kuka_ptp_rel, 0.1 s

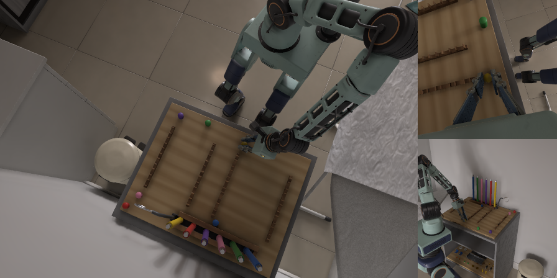R joints -71 47 -42 120 12 33 104, 392 128 47, 10 -42 -90, -97 -23 0, 21. Torso joints 394. Base. Camera 647 159 1100, -17 -14 -97, -60 80 -1

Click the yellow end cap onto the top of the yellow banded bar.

PTP_REL {A1 -1.39, A2 -2.06, A3 -1.90, A4 -0.02, A5 -2.40, A6 1.55, A7 -1.35}
GRIP(0.2)
